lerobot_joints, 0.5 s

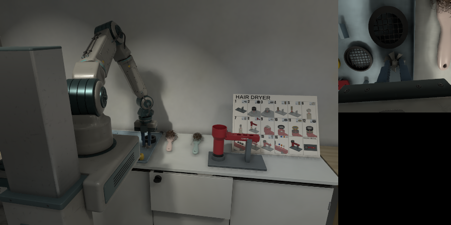R joints -12 56 -21 111 54 23 -53, 513 -40 28, 0 1 -100, 2 -100 -1, 20. Torso joints 585. Base. Camera -568 -400 557, 93 20 -31, 21 -98 -2
{"j1.pos": -12.4, "j2.pos": 56.4, "j3.pos": -21.4, "j4.pos": 111.5, "j5.pos": 53.7, "j6.pos": 22.7, "j7.pos": -52.6, "grip.pos": 18, "t1.pos": 585.1, "forward.pos": 0.0, "left.pos": 0.0, "turn_left.pos": 0.0}

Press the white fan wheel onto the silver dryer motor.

{"j1.pos": -13.4, "j2.pos": 53.8, "j3.pos": -23.7, "j4.pos": 112.7, "j5.pos": 52.0, "j6.pos": 24.8, "j7.pos": -51.8, "grip.pos": 7, "t1.pos": 585.2, "forward.pos": 0.0, "left.pos": 0.0, "turn_left.pos": 0.0}
